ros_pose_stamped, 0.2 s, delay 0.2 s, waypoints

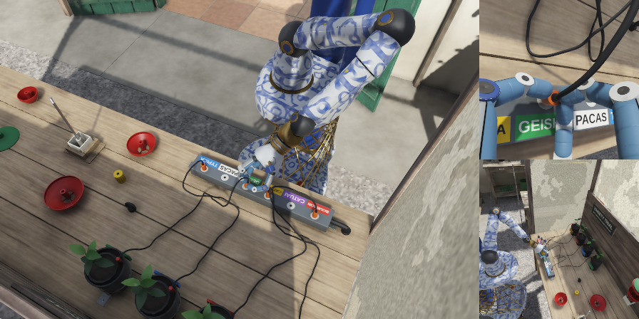R 497 127 867, 72 -27 -64, -21 -96 17, 7, tips 0 -16 134, 6 5 131, -5 9 130. Base. Camera 903 477 1805, -41 -37 -83, -62 78 -4
pose: {position: {x: 0.4967, y: 0.1266, z: 0.8671}, orientation: {x: 0.902, y: -0.059, z: 0.409, w: 0.122}}
gripper: {position: 0.0065}
thumb: {thumb_x: 0.0000, thumb_y: -0.0161, thumb_z: 0.1342}
index: {index_x: 0.0061, index_y: 0.0046, index_z: 0.1308}
middle: {middle_x: -0.0045, middle_y: 0.0089, middle_z: 0.1300}
base: {forward: 0.0000, left: 0.0000, turn_left: 0.000}

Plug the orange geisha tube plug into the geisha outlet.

pose: {position: {x: 0.4973, y: 0.1227, z: 0.8631}, orientation: {x: 0.903, y: -0.058, z: 0.408, w: 0.122}}
gripper: {position: 0.0000}
thumb: {thumb_x: 0.0000, thumb_y: -0.0058, thumb_z: 0.1272}
index: {index_x: -0.0046, index_y: -0.0030, index_z: 0.1240}
middle: {middle_x: -0.0002, middle_y: 0.0004, middle_z: 0.1246}
base: {forward: -0.0002, left: 0.0005, turn_left: 0.000}
